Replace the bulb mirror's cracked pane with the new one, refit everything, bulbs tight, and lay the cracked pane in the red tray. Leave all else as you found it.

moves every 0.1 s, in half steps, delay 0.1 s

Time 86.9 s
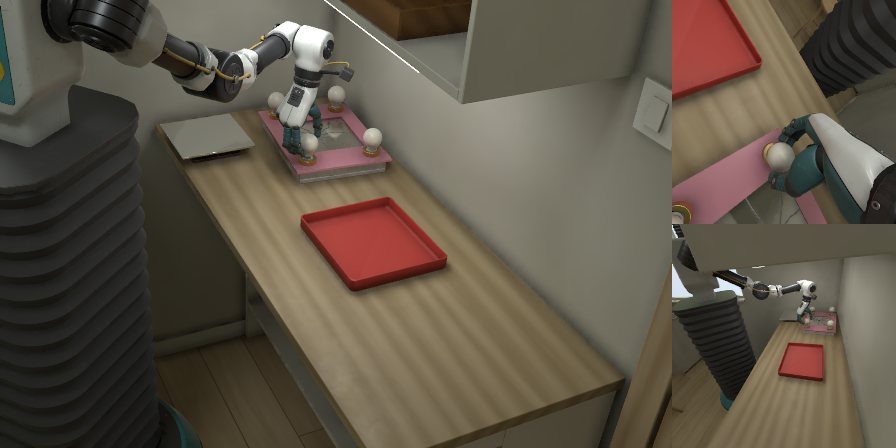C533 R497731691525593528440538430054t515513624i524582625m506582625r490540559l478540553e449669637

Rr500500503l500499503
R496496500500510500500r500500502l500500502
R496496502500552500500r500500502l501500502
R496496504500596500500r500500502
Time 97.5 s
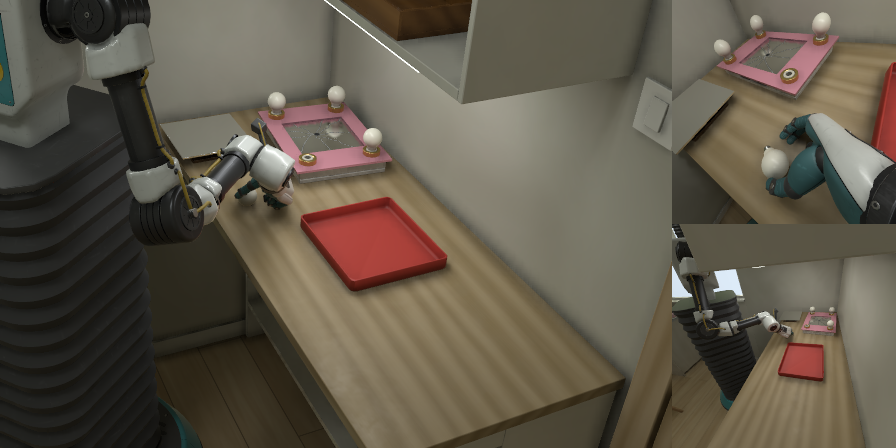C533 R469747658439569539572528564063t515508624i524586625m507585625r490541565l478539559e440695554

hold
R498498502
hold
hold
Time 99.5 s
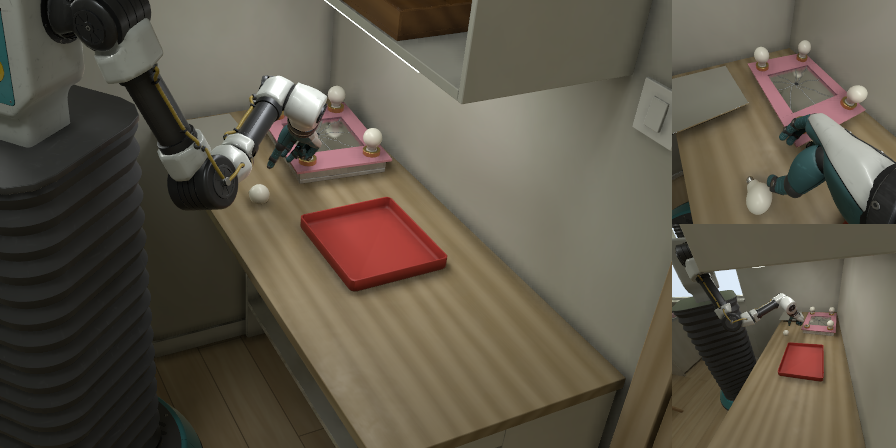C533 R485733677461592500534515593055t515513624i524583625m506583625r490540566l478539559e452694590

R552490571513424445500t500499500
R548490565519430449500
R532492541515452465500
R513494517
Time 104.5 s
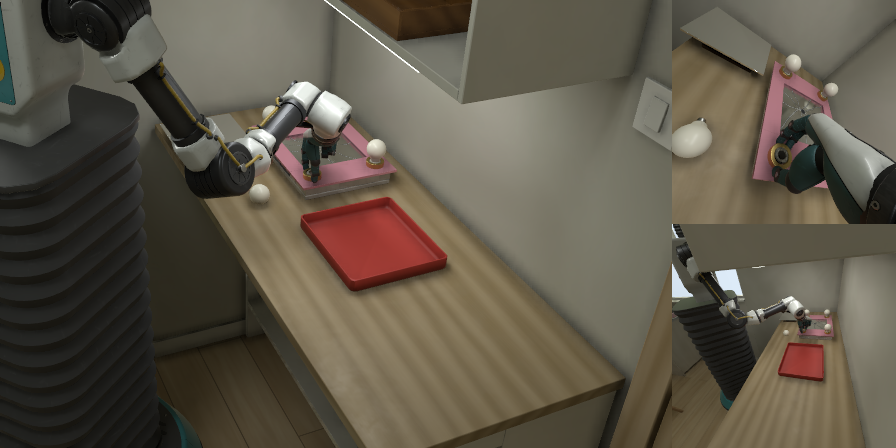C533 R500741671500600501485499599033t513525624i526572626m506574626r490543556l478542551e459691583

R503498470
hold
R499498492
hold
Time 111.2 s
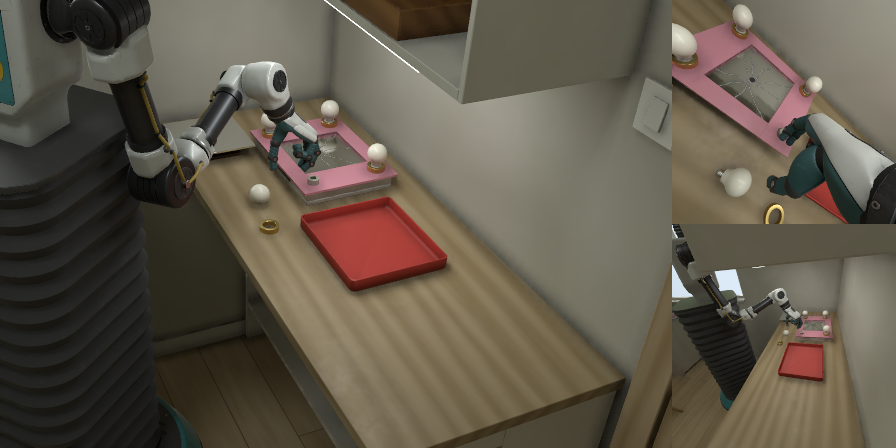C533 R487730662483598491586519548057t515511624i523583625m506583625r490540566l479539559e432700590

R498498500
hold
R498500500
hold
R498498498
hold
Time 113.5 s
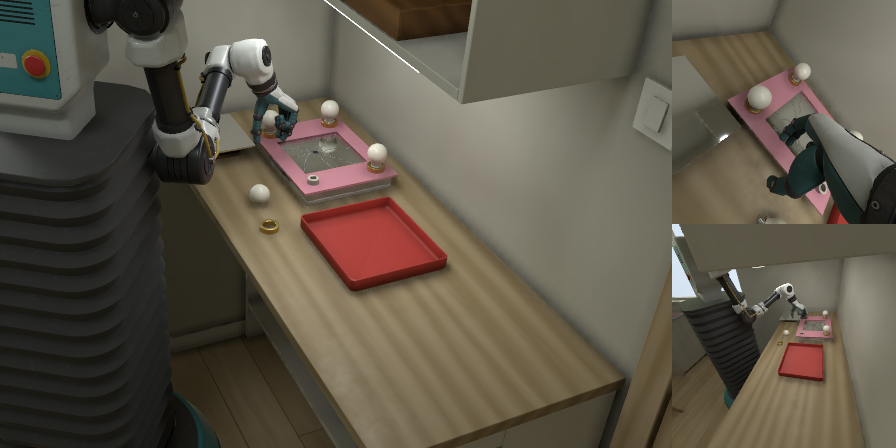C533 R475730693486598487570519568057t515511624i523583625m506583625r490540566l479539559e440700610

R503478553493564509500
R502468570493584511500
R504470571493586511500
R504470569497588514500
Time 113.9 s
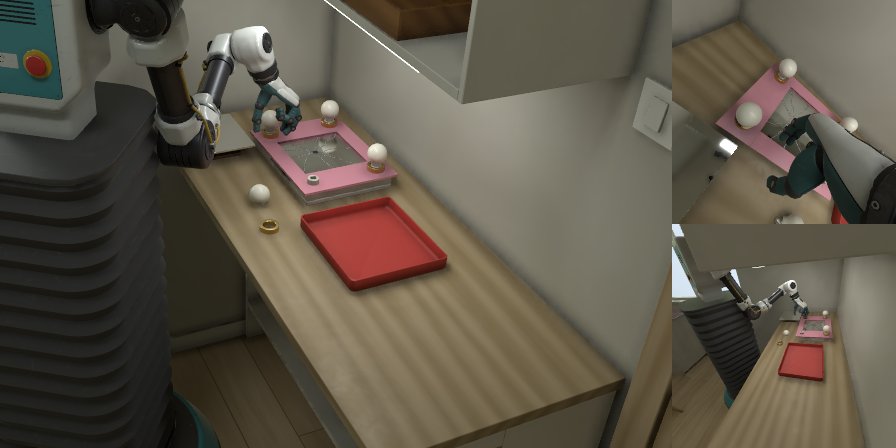C533 R475727703476597491590526535057t515511624i523583625m506583625r490540566l479539559e438695629

R506470567499588514500
R504470565501586514500
R503470560503582512500
R501478538503554508500
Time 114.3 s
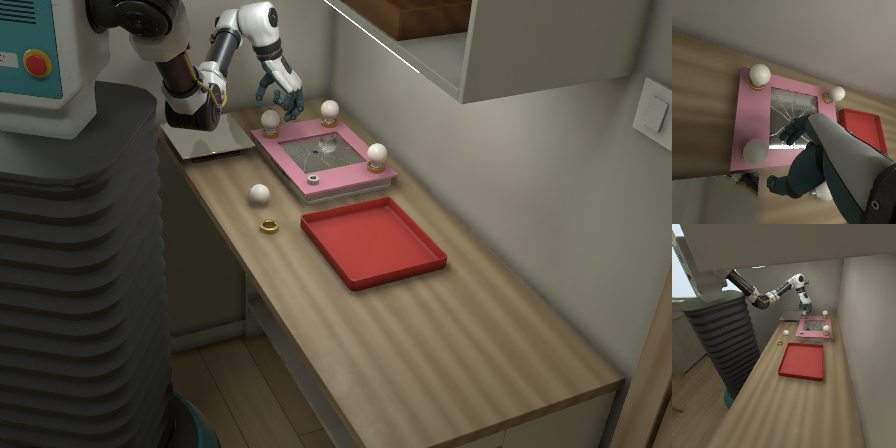C533 R476722717466594507591535480057t515511624i523583625m506583625r490540566l479539559e441683647

R499488516502524502500
hold
hold
hold
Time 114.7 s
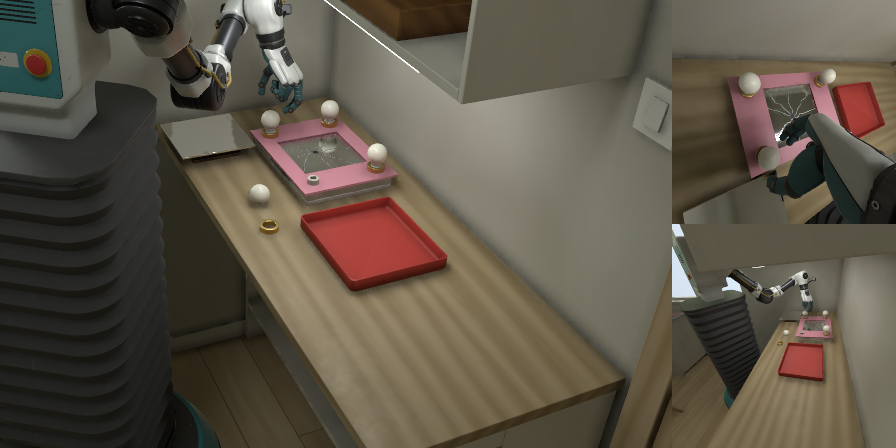C533 R476720721465593514586537465057t515511624i523583625m506583625r490540566l479539559e441681649

hold
hold
R496496498
hold
hold
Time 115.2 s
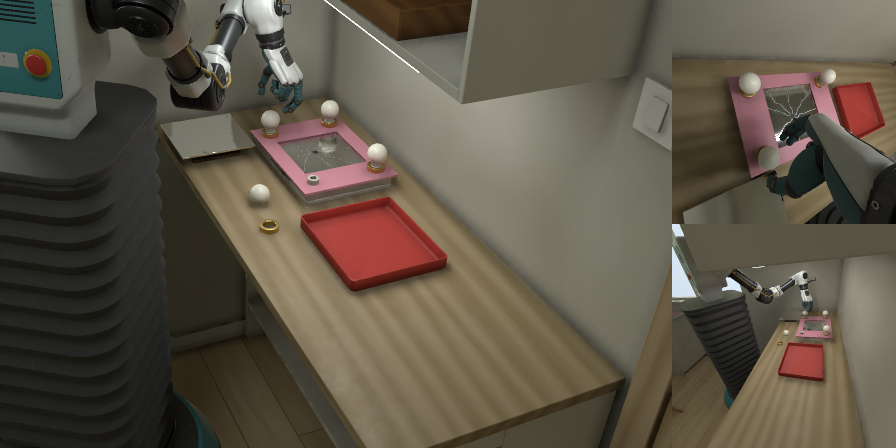C533 R476720721465593514586537465057t515511624i523583625m506583625r490540566l479539559e441681649

hold
R494520499t500501500i500499500m500499500
R490546503t500502500
R484564503t500506500i500497500m500497500r500500499l500501499
R486558503t500505500i500495500m500495500r499500500l500501500
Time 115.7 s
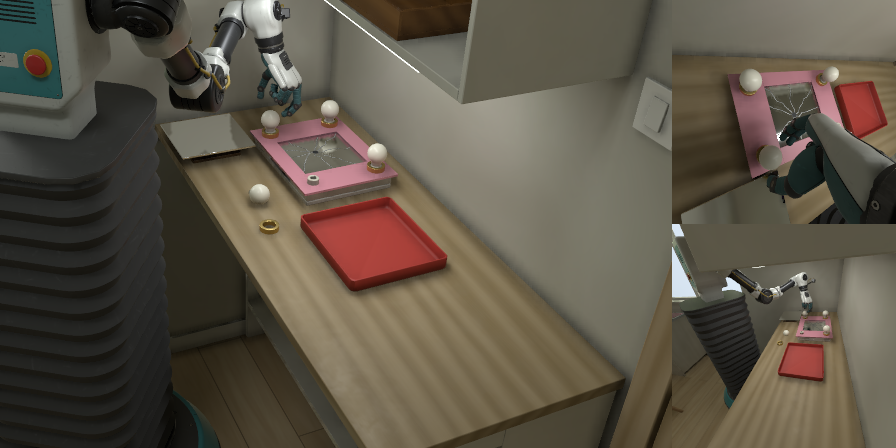C533 R475726721465593514586537465055t515512624i523582625m506582625r490540566l479539559e440682648

R490538499t500512500i500488500m500488500r500500501
R496514500t500511500i500488500m500488500r500500501l500500501
R498498500502498500500t500507499i500497500m500497499r500500499
R498496500502490500500t501515496i499494498m500494497r500500497l500500498
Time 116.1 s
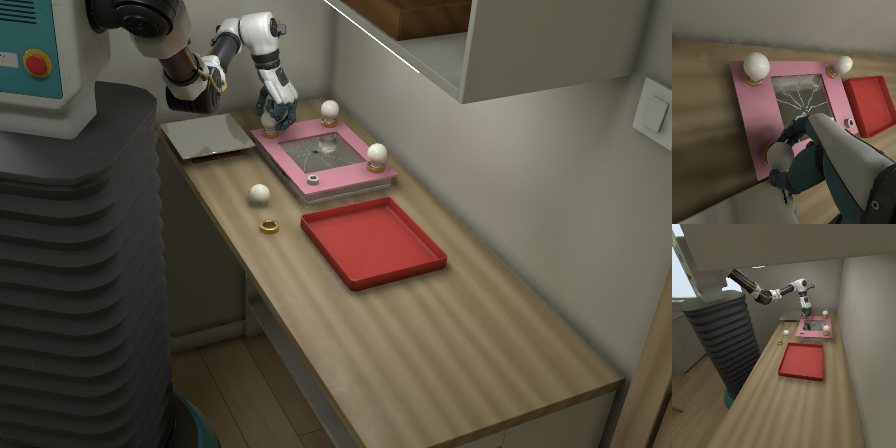C533 R474733722465593514586537465037t515521625i524573626m506573626r490540566l478539559e439682648

R498496502500452500500t503528491i499489497m499489495l501500497
R498496504500410500500t503530490i499486496m499486495r500500497
R499494506500382500500t501531490i498482496m500483495r500500497l501501497
R499494506502374500500t497529490r500500497
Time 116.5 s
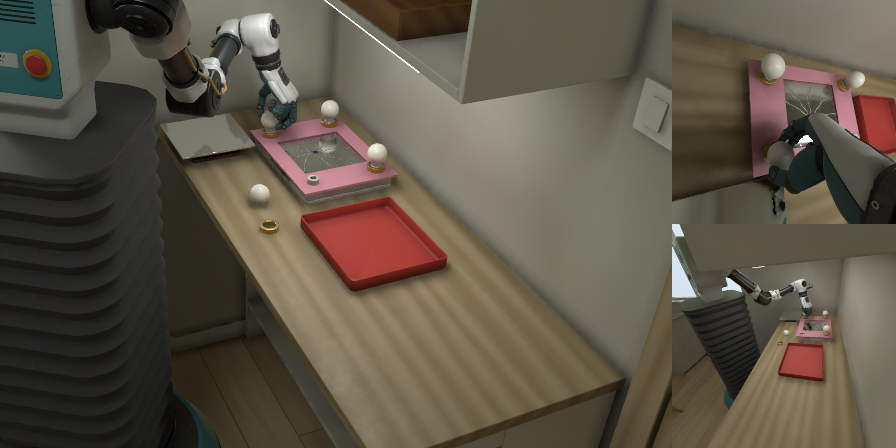C533 R473733721462593499593538500034t520525623i524574625m504573625r490540563l479539557e440684645

R497494508502374500500t495529490r500500497l500500498
R495494506502374500500m501484494r500500497l500500498
R494494503502376498500
R494494501502376498500i498484496r500501497l500501498
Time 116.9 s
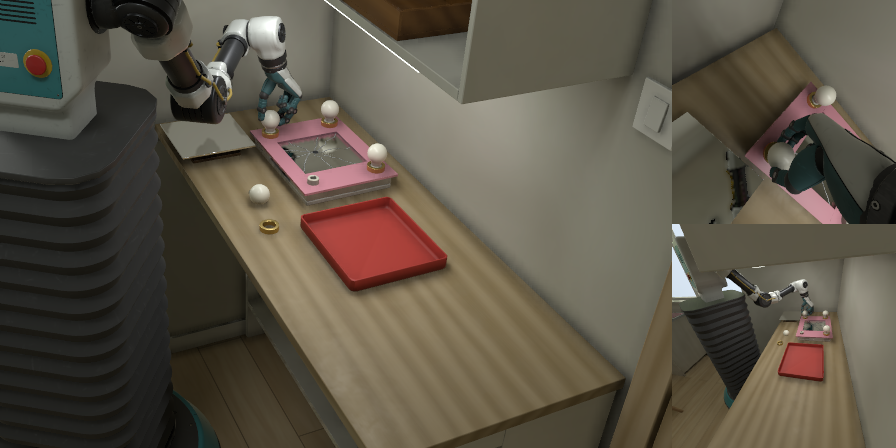C533 R473733722474592472562538569034t516523624i524572625m505573625r490540559l479540554e443685643

R494494499502374500500t500529491i498485497m501485495l500501498
R494494499500374500500t500528491i498486497
R494494497500374500500t500527491m501486495r500501499l500501498
R494494497500376500500t499526492l500501499
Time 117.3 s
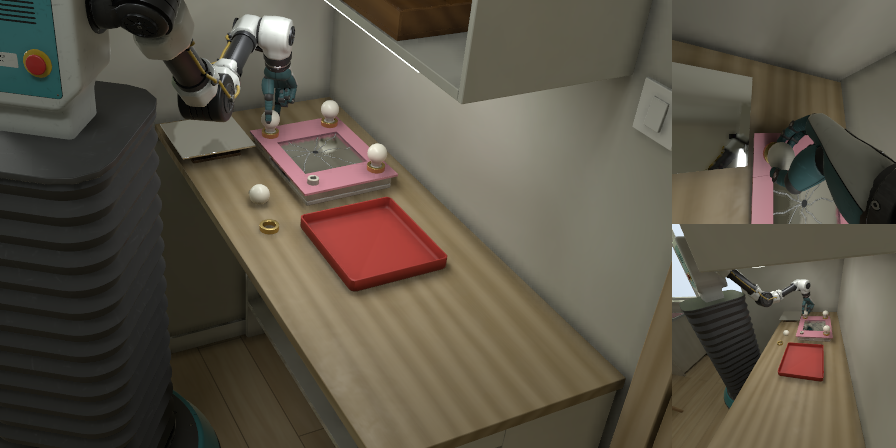C533 R473733722504592462491538592034t515523624i524572626m506573625r490541557l478541552e447683645

R494494495502376500500t499525493i498487497m500487496r500502499
R495494493502374500500t499524493
R497494494500376500500i498488497
R497494494500374500500m501487496r499501500
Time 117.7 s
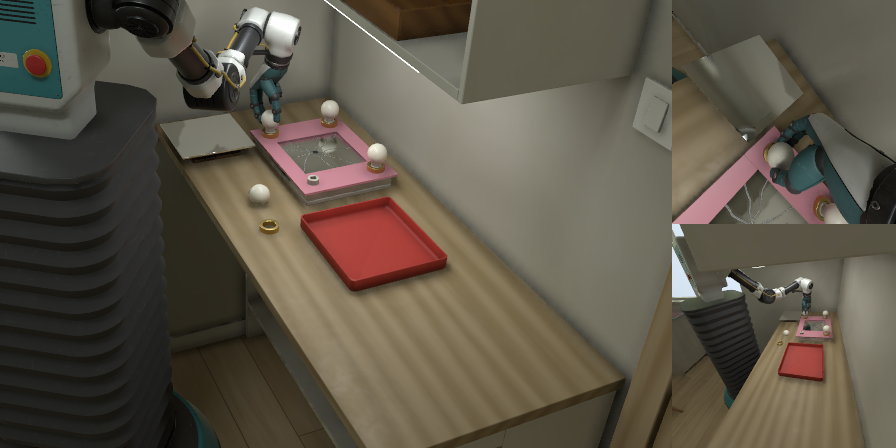C533 R473733722530593478426538556034t515523624i524572626m505573625r490542556l478542551e448678650

R499494494500376502500
R501494492500374502500t499526492i498486496m501486495
R501494492498374500500
R501494494498374500500
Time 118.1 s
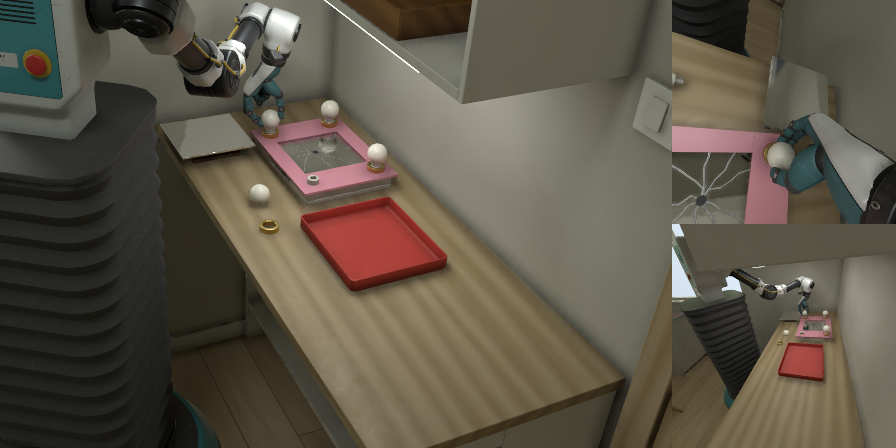C533 R474733722537593508409537483034t515524624i525573625m506574625r490543556l478542551e447674655

R503494494498376500500t500528491i497484496m500483495
R503494494498384500500t500522494i498488497m500487496
R500494496500420500500t500507498i499496499m500495499
Rt500499500i500501500m500501500
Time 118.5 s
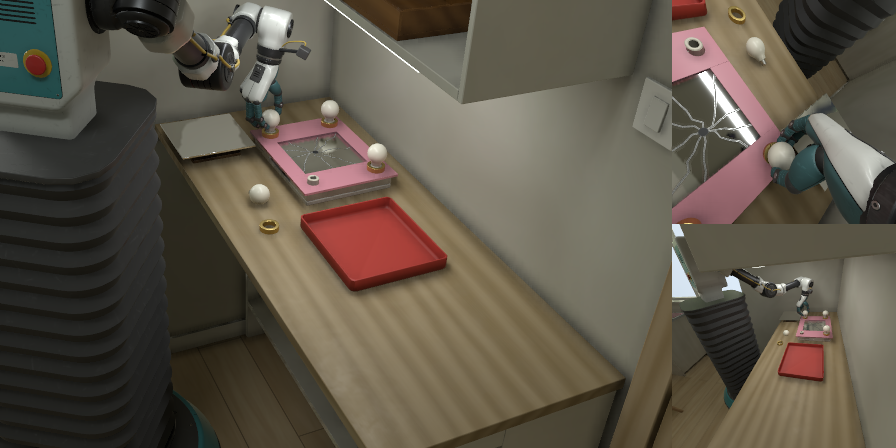C533 R474732722521593532448538423034t515524624i525573625m506574625r490543556l478542551e444673656

Rt500497500i500503500m500503500
R498496498498502498500t500495500i500505500m500505500
Rt500488500i499509500m500509500r500498503l501498502
Rt500491501r500499503l500499503
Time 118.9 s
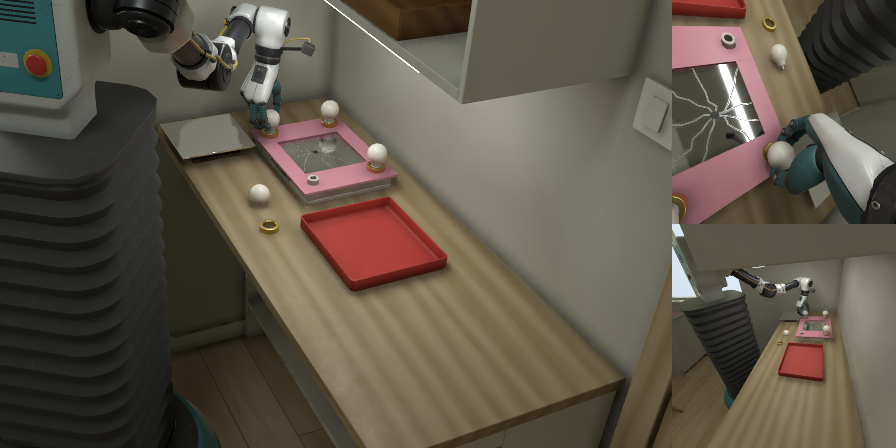C533 R474732722519593533453538420043t515520624i525577625m506578626r490543556l478542551e443673656

Ri499503500m500502500r500498506l501498506
Rt500499500i499499500r500500504l500499503
hold
R498496496r500500502l501499503
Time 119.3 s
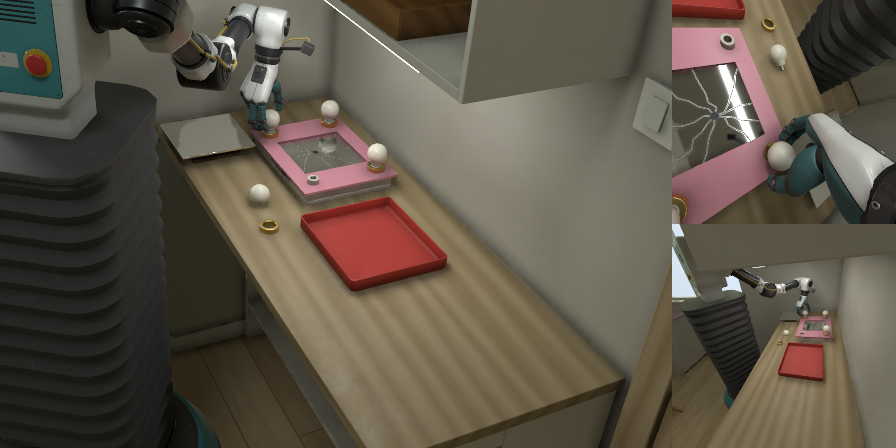C533 R474732722519593533453538420055t515512624i524582625m506582626r490541562l478540556e443673656

Rr500500502
Rr500500502
Rr500500502l500500502
hold
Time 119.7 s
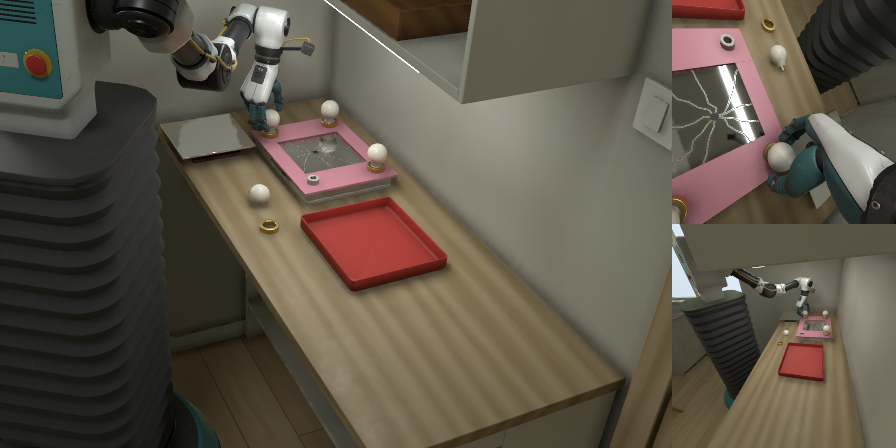C533 R474732721519593532453538420054t515513624i524582625m506582626r490541565l479539559e443673656

Rr500499501
R496496500500526500500r500499501
R494496501500572500500
R494496503500610500500
R494496503500628500500
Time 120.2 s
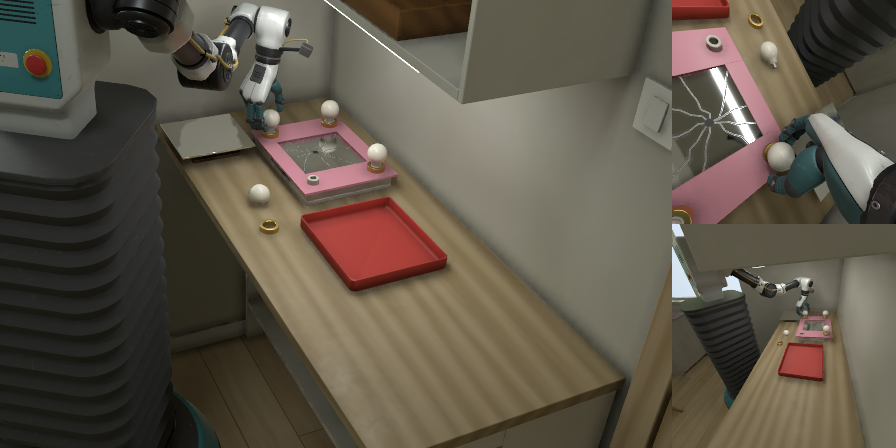C533 R474732722527593526433537436054t515513624i524582625m506582626r490540566l478539560e445673656

R496496504500630500500
R498496504500630500500
R498496504500630500500
R498496504500632498500
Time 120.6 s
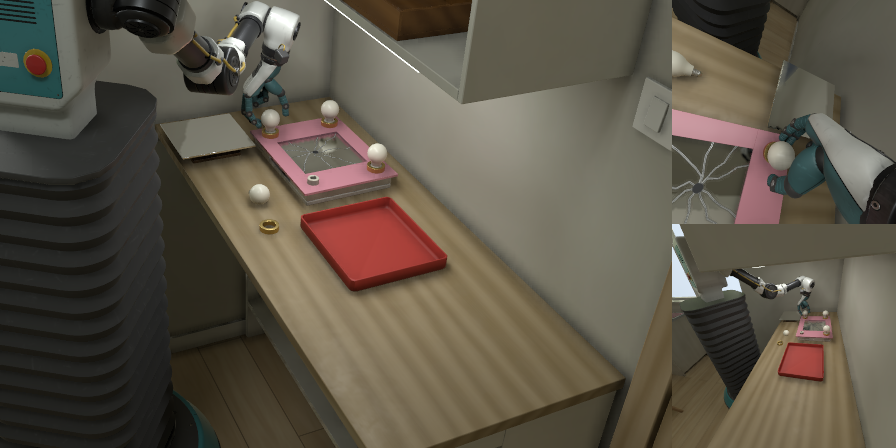C533 R474732722537593496408537509054t515513624i524582625m506582626r490540566l478539560e448676652

R500496504500630498500
R502496502500632498500
R504498502502632500500
R504498500502632500500
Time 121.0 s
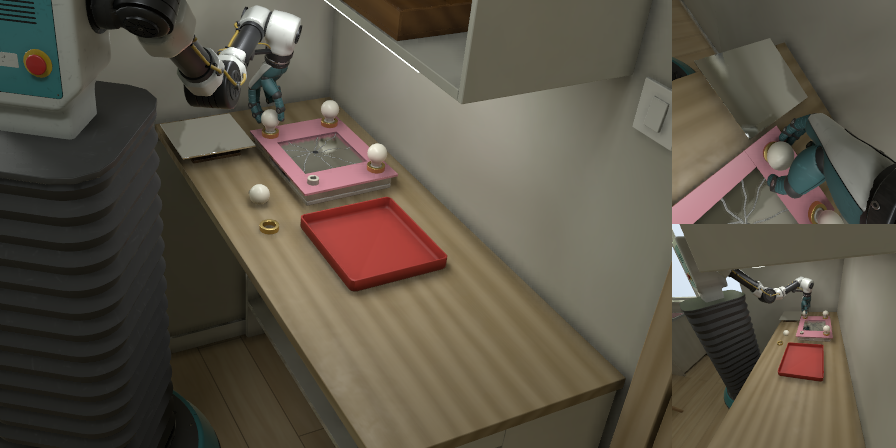C533 R474732721521592468448538577054t515513624i524582625m506582626r490540566l478539560e448682647

R504496500500628500500
R502496498500630500500
R502496496500628498500
R502498496500630498500
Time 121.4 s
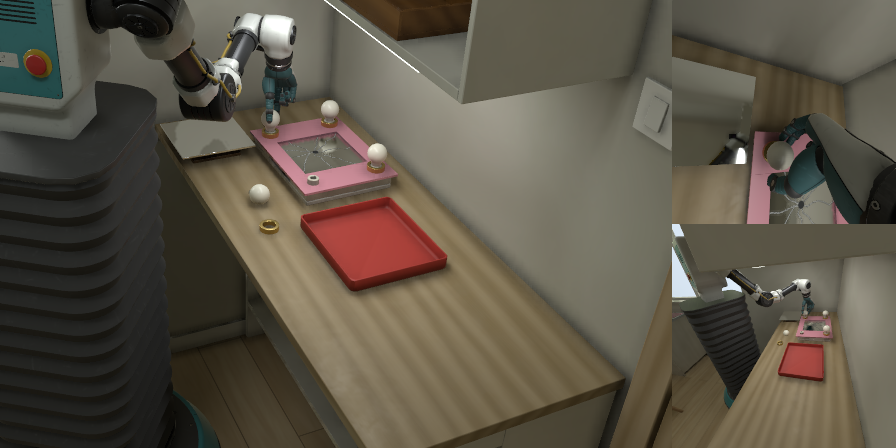C533 R474732721489593464525538589054t515513624i524582625m506582626r490540566l478539560e445685643

R502496496500632498500
R503496494500632500500
R499496494500630500500
R499496492500630500500
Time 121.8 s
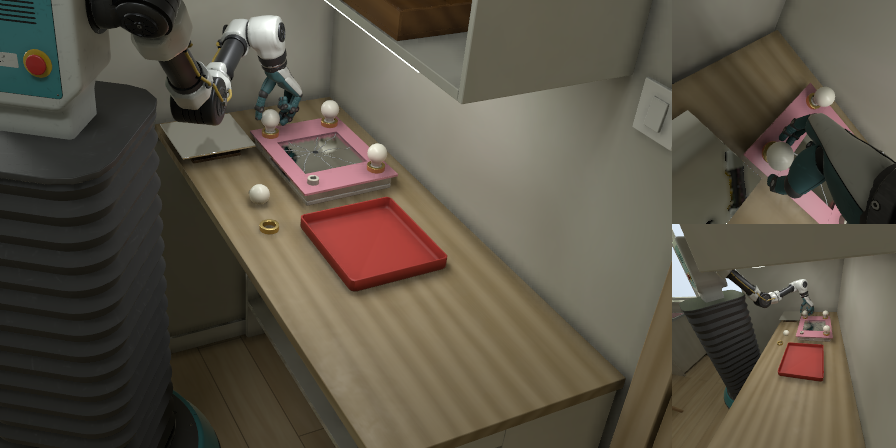C533 R474732721466593485584538539054t515513624i524582625m506582626r490540566l478539560e441685644

R497498494500628500500
R497496494500632500500
R497496494498630500500
R497496494498628500500
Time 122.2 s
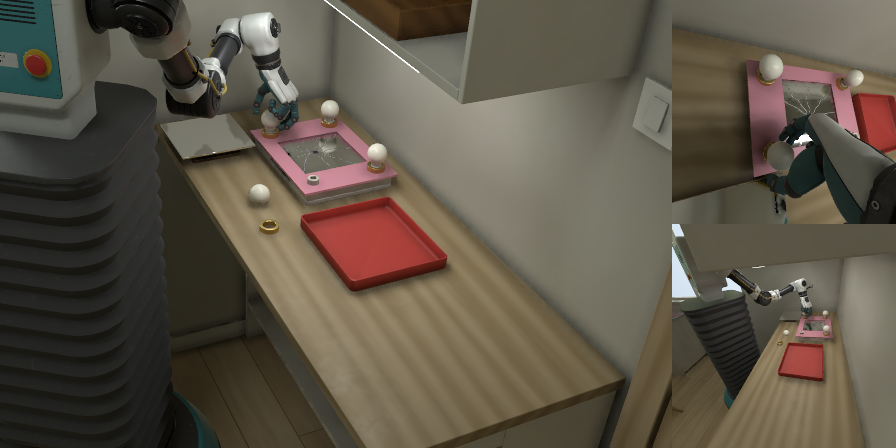C533 R473732722466592516584538461054t515513624i524582625m506582626r490540566l478539560e439682649

R495496493500624498500
R492496495500624498500
R492496495500606500500t500510500i500490500m500490500
R496496498500564500500t500512500i500488500m500488500
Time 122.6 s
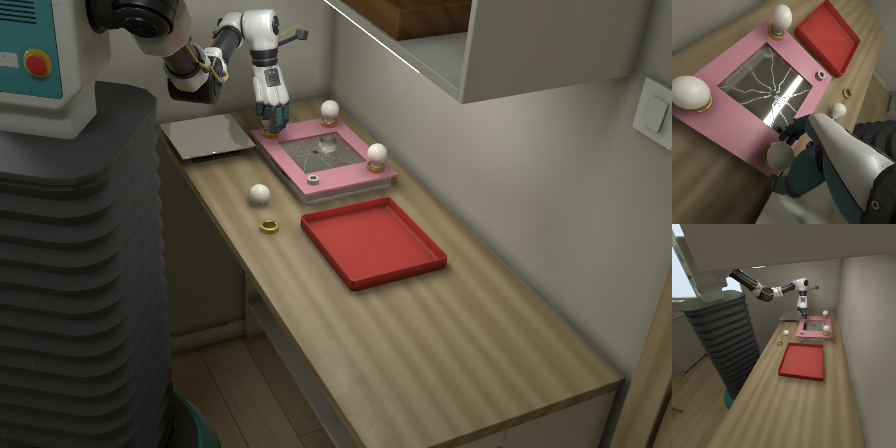C533 R473732722489593536528538412054t515513624i524581625m506582626r490540566l478539560e440677654

Rt500511500i500488500m500488500
R498496498500502500500t500501500i500500499m500499499l500500499
R500494500500480500500t501510498i499497499m500496498r500500498l501501498
R502496502500438500500t502520495i499492498m500492496r500500497l501500497
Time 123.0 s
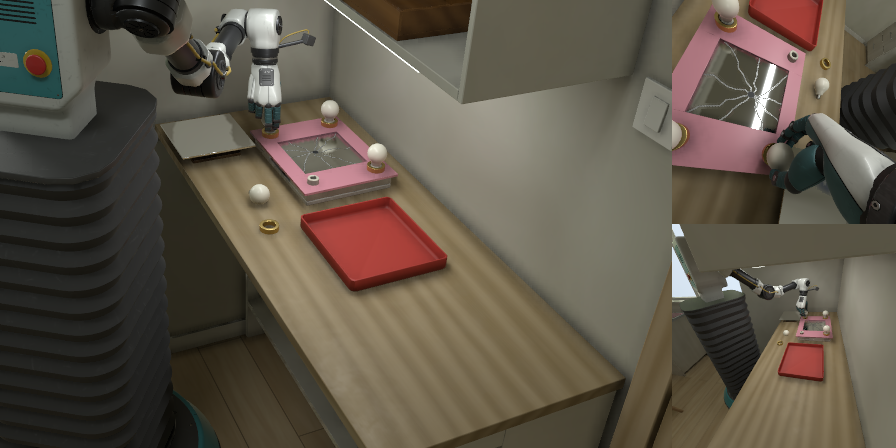C533 R474732721495593537512537408039t515520625i524574626m506574626r490540566l478539560e440676654

R502496502500398500500t502522494i499489498m500489496l501501497
R504496502500380500500t502524494i499485497m500485496r500500497
R502496502500376500500r500500497l501500498
R502494504500374500500l500500498
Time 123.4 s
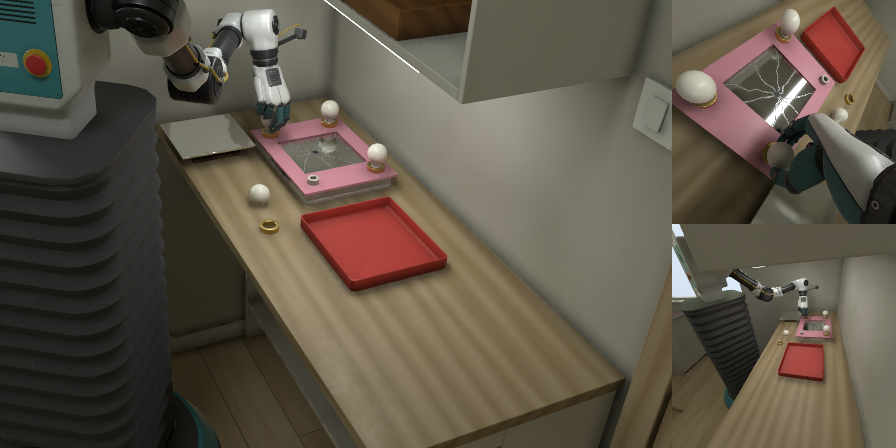C533 R474732722473593526565537434035t516523624i524573625m506574625r490540562l479540556e439680650

R500496504502370500500t501524493r500500497l500500498
R497496506502370500500
R495496506500370500500i498487497r500501497l500501498
R496496504500370500500
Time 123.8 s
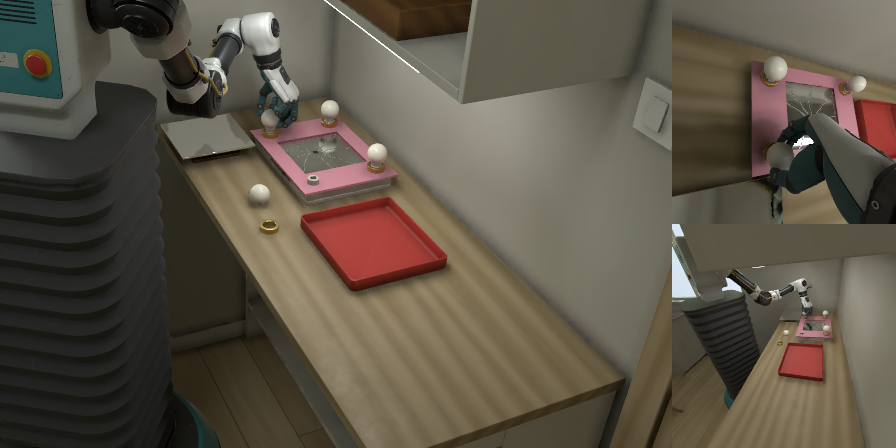C533 R474732722462592498592538506035t516523624i524572625m507573626r490540560l479540554e440684645

R494496503500370500500
R492496501502370500500r500501498l500501498
R492496501500370500500
R492496499500370500500
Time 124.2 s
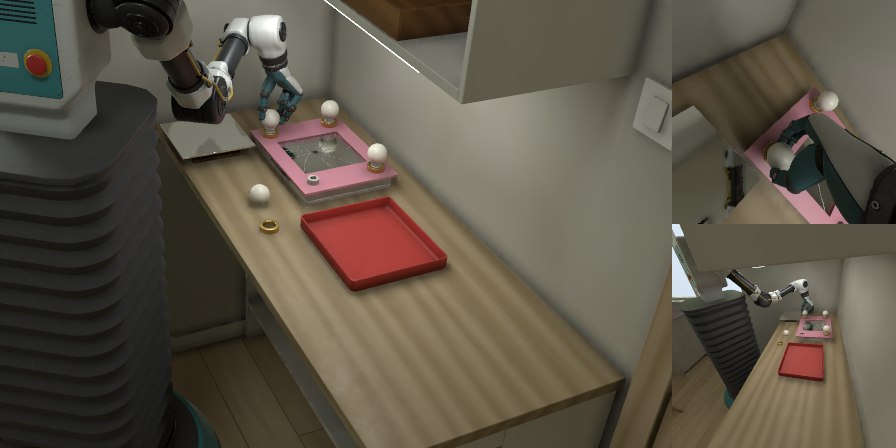C533 R474732722477593470555538574035t516523624i524573625m507573626r490541557l478541552e444685643

R490496497500368500500r500501499
R490496495502370500500
R492496495500370502500
R493496493500370502500
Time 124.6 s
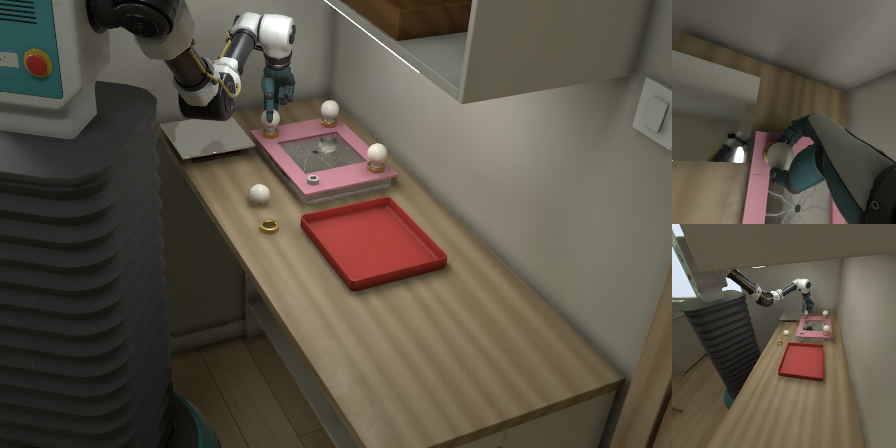C533 R473732722509593464479537590035t516523624i524573625m507573626r490542556l478542551e447682646

R495496493500370500500
R495496491500370500500
R497496492500368500500
R499496490498368502500
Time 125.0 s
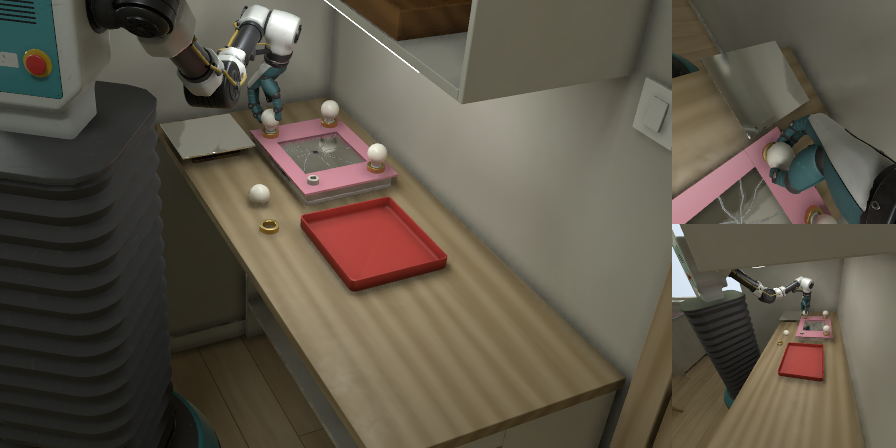C533 R473732722534593483418538543035t516523624i524573625m507573626r490542556l478542551e448677651

R499496490500370500500
R501494490500370500500
R503494492500368500500
R505496492498368500500
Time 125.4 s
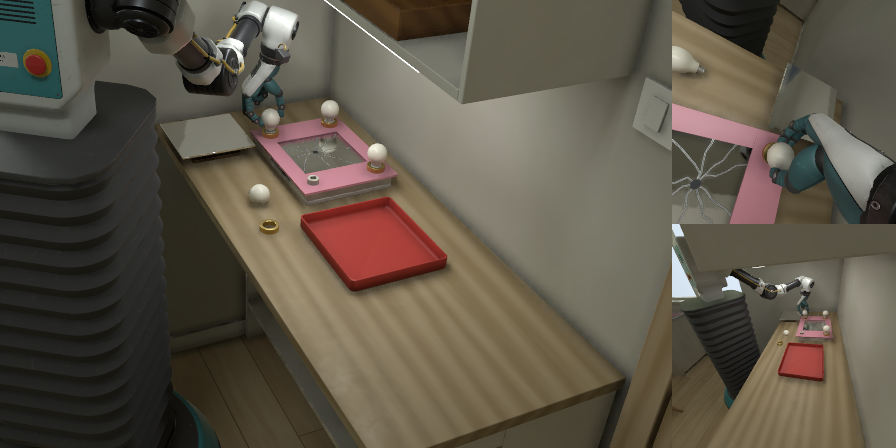C533 R473732722535593515414538465035t516523624i524573625m507573626r490542556l478542551e446674655

R505496494498380500500t500517496i499491498m499490497
R502496496498424500500t500505499i500497499m500497499
Rt500499500i500501500m500501500
Rt500497500i500503500m501503500
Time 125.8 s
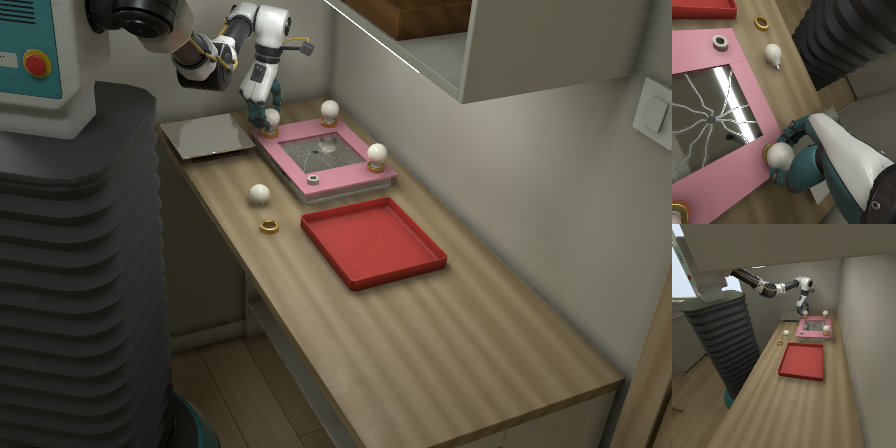C533 R474732721518593532453537420037t516522624i524573625m506574626r490542556l478542551e443673656

Rt500494500i500505500m500505500
Rt500489500i500509500m500509499r500498503l500499501
Rt500492500i500506500m500506499r500498506l501498505
Ri499503500m500502500l500499504
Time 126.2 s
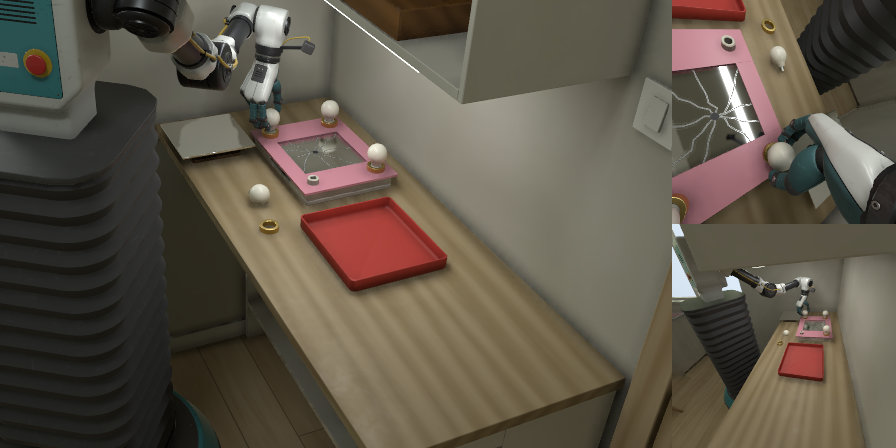C533 R474732722518593532454537419052t516514624i524581625m506581625r490541557l478541552e443673657

R496496498500514500500l500499503
R494496499500556498500r500500502l501498503
R494496501500596498500i500499500r500500502l501499503
R494496503502620500500
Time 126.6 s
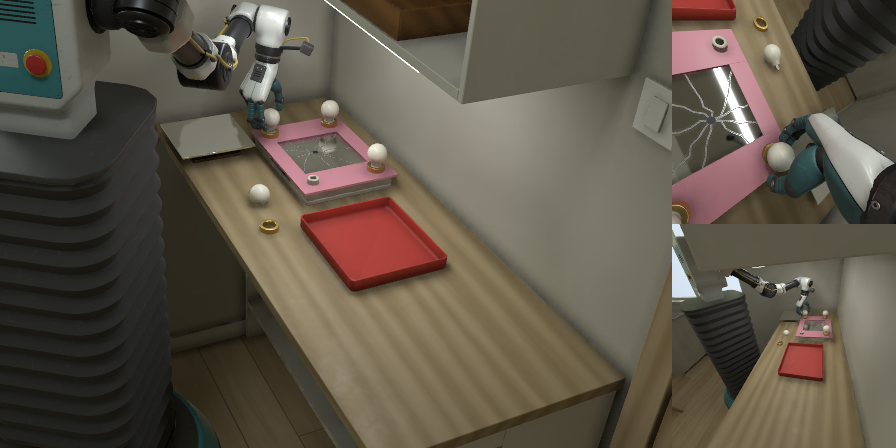C533 R474732722526593527437537432055t516512624i523582625m507582626r490540562l479539557e445673656

R496496504502626500500r500500502
R498496504500632500500r500500502l500500502
R498496504500632500500t499501500
R498496504500630500500r500500502
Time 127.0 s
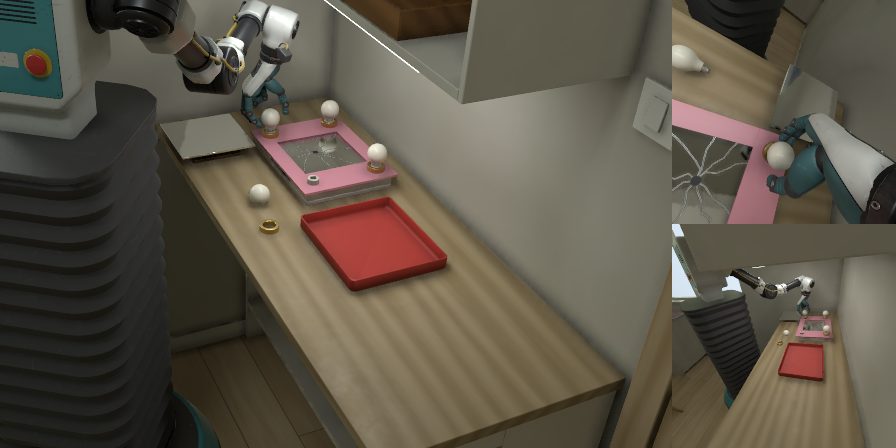C533 R474732722538593499407538502055t516512624i524581625m507582626r490540565l479539559e448676653

R500496504500628500500
R502496504502628500500
R502498502502630498500
R502498500500630498500
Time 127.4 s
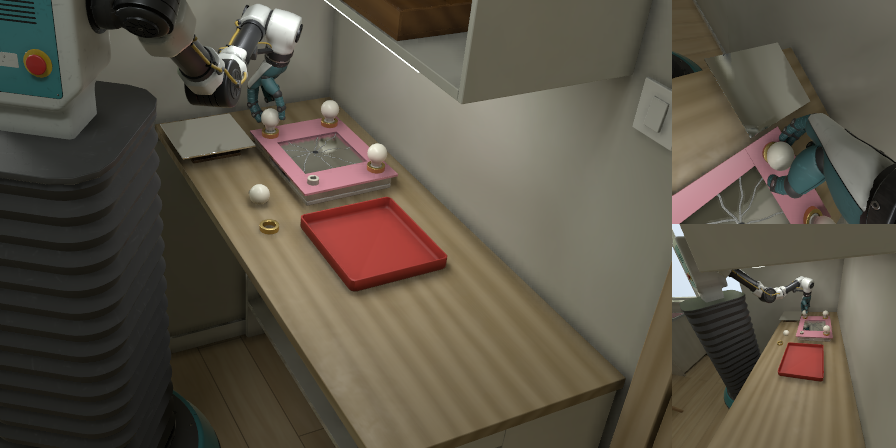C533 R474732722524593471441537572054t515512624i524581625m507582626r490540566l479539560e448681647

R502496500500630500500
R504496498500630500500
R504496496500632500500
R502496496500632500500
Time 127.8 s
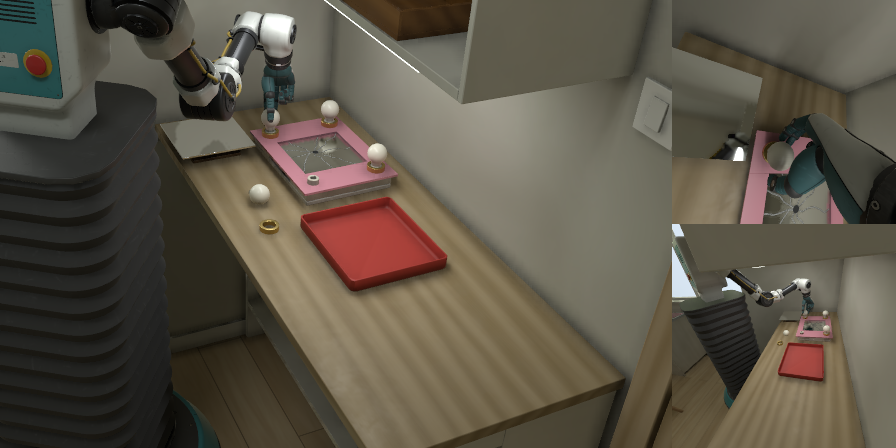C533 R474732721493593463517538591054t515512624i524581625m507582626r490540566l479539560e445685643

R500498496500632500500
R501498494500630498500
R501496494500630498500
R501496494500630498500
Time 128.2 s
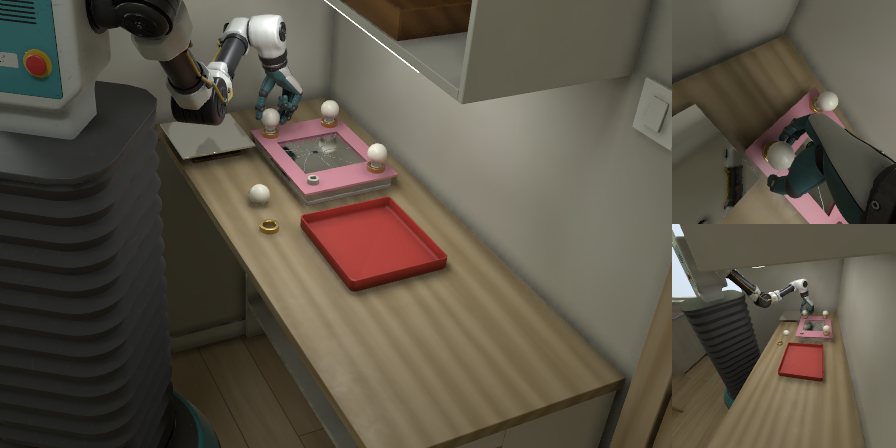C533 R473732721467593481580538546054t515512624i524581625m507582626r490540566l479539560e441685644

R501496494500630500500
R497496494500630500500
R497496494500630500500
R495496493500628500500
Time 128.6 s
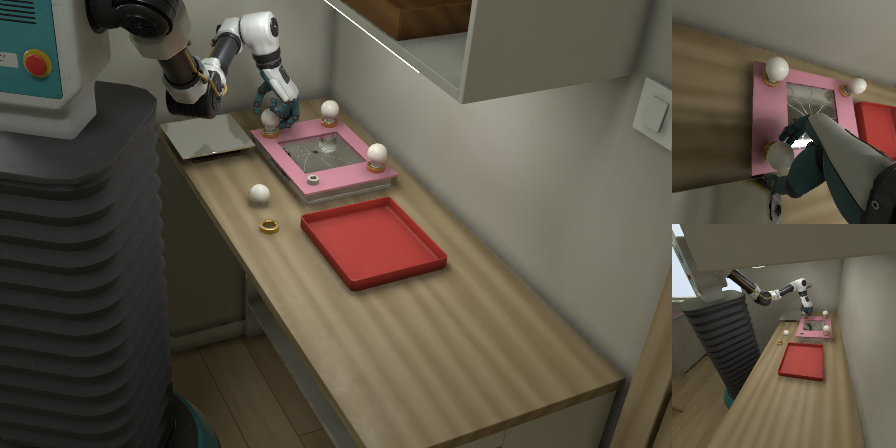C533 R473732722465593513587538468054t515512624i524581625m507582626r490540566l479539560e439682648

R495496493500626500500
R492496495500626500500
R492496495500620500500t500505500i500495500m500495500
R496496496500582500500t500512500i500488500m500488500
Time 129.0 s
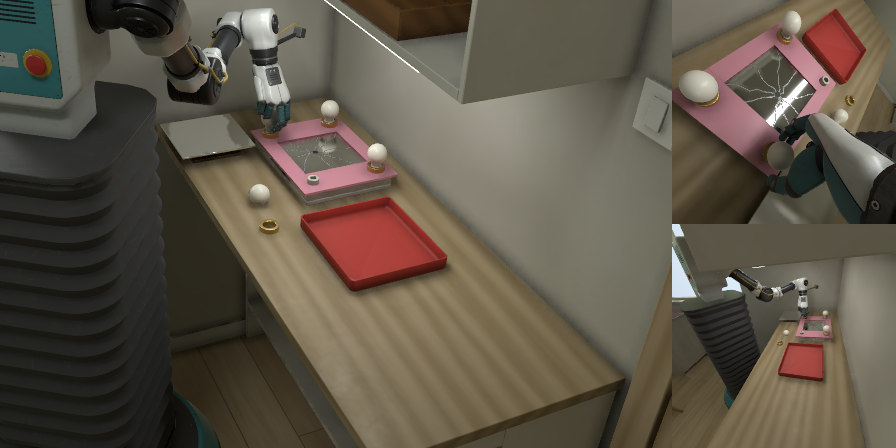C533 R473732722486593535534538414054t515512624i524581625m507581626r490540566l479539560e440677653

R498496498t500512500i500488500m500487500
Rt500502500i500499500m500499499
R498494500500492500500t501506499i499498499m500498498r500500498l500501499
R500496502500456500500t502516496i499494498m499494497r500500497l501500497
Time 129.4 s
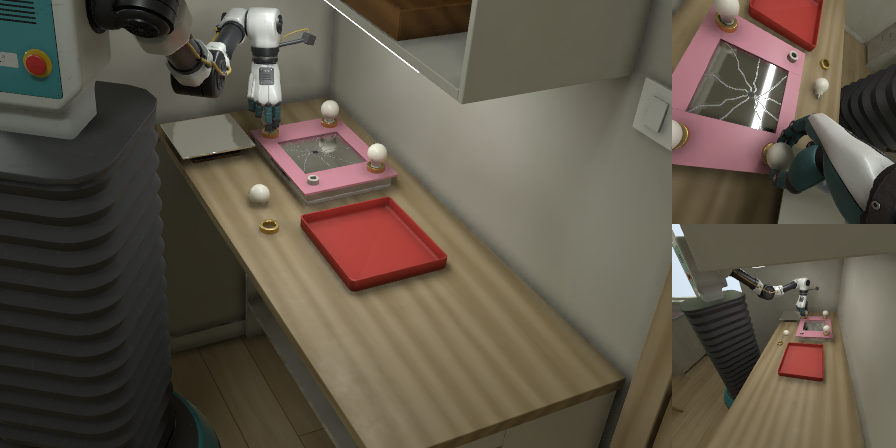C533 R474732721495593537511538408039t514520625i524574626m507574626r490540566l479539560e441676654

R502496502500414498500t502522494i499489498m499489497
R504494500502384498500r500500497l501500497
R504494502500378500500t501522494i499484497m500486496r500500497l501500497
R504496504500372500500
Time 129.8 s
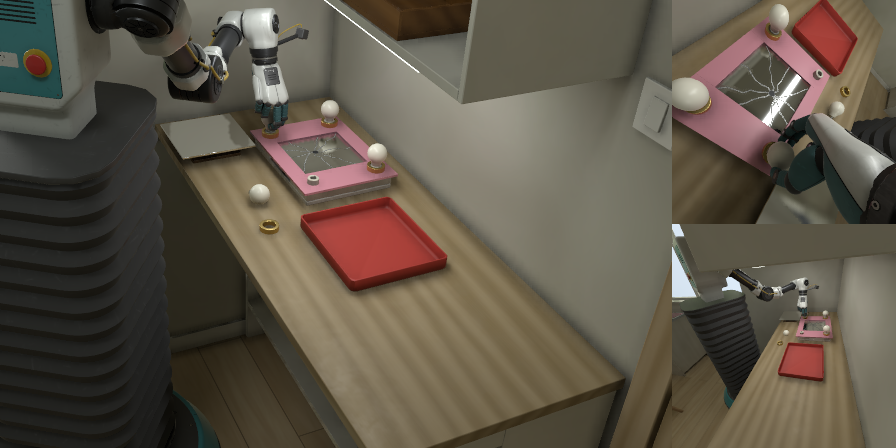C533 R473732722476593529559538429035t515523624i523574625m506574625r491540563l479539556e439680650

R502496504500372500500r500500497l500500498
R499494506502370500500i499486497r499500497l500500498
R497494506500370500500
R495494506500370498500t502523493r500501498l500501498
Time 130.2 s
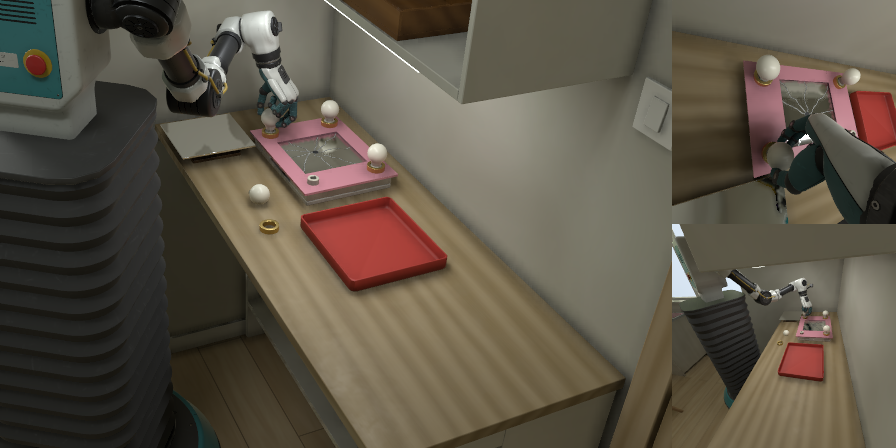C533 R474732722462592501592538498035t514523624i524573625m506573625r490540559l479539554e440684645

R493494505500370498500
R492494503502370500500
R492494503500370500500r499501499l500501499
R492494501500370500500
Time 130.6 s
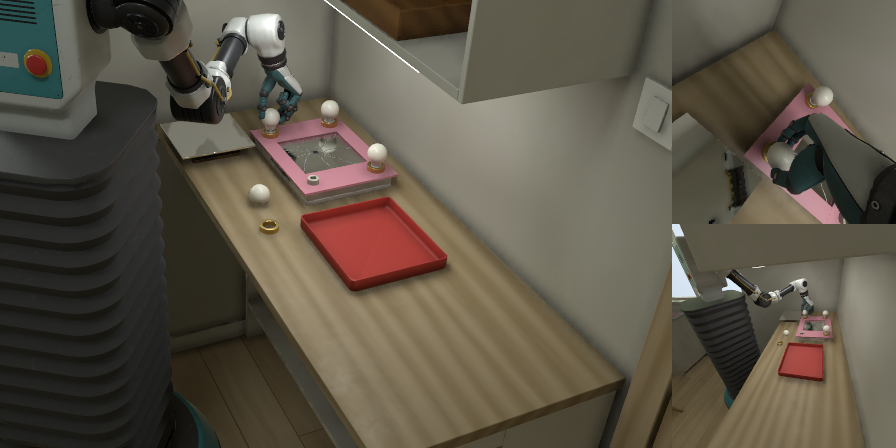C533 R474731722475593472561538569035t514523624i524573625m506573625r491541558l479540552e443685643

R490494499500370500500
R490494497500368500500i498486497r500501499l500501499
R490494497500370500500
R490494495500368502500
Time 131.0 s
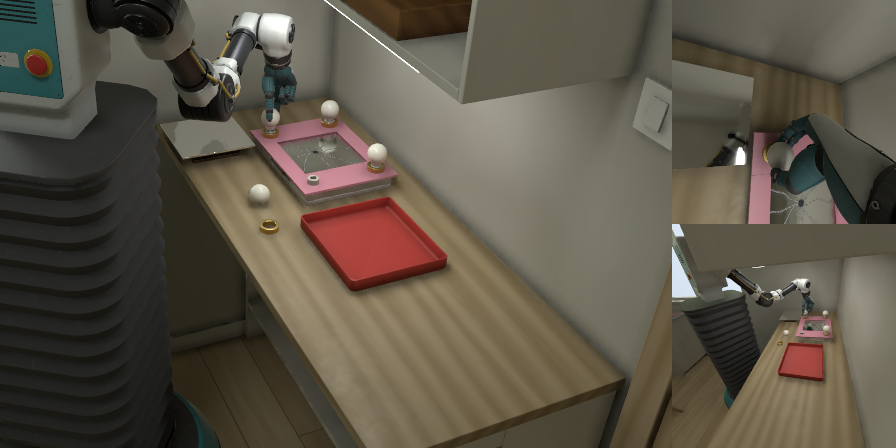C533 R474731722506593463487538592035t514523624i524573625m506573625r490542557l478541551e447683645

R493494493500370502500
R495494491500370500500
R495494491500370500500
R495494491500370500500
